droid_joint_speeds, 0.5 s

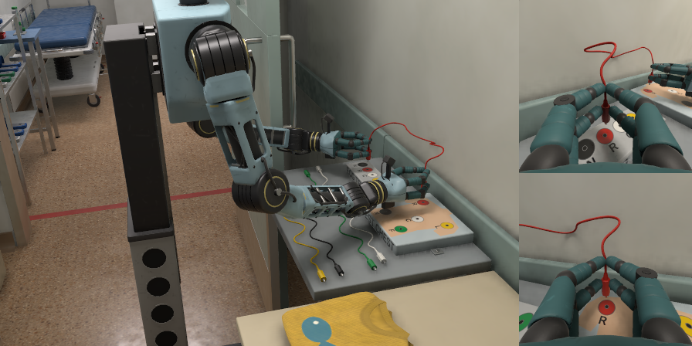R joints 7 11 -34 71 50 23 57, 587 -87 103, 96 27 0, 27 -96 0, 0, tips 18 -7 131, 19 8 132, -19 12 131, -19 -11 131. L joints -6 -4 12 79 104 -49 -24, 530 153 104, 82 -57 1, -57 -82 0, 0, tips 18 7 132, 19 -8 132, -19 -11 131, -19 12 131. Torso joints 847. Base. Camera -62 -1286 750, 17 89 -42, 98 -21 -5

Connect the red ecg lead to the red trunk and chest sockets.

[0.07, -0.01, -0.08, -0.17, -0.03, 0.09, 0.09, 1.00, 0.000, 0.000, 0.000, 0.000, 0.000, 0.000, 0.000, 0.000, 0.000, 0.000, 0.000, 0.000, 0.04, -0.01, 0.04, -0.15, 0.03, -0.05, -0.18, 1.00, 0.000, 0.000, 0.000, 0.000, 0.000, 0.000, 0.000, 0.000, 0.000, 0.000, 0.000, 0.000, 0.000, 0.000, 0.000, 0.000]
